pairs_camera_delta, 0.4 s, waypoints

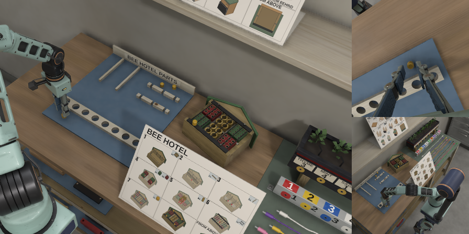R -440 -31 1443, -10 63 77, -70 -60 39, 30. Base. Camera 1201, 9 -62 -78

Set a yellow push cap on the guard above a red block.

position x=-2 y=+13 z=+16 rotation rx=+0.1 ry=+0.0 rz=+0.0 | base forward=+0 left=+0 turn_left=+0.0
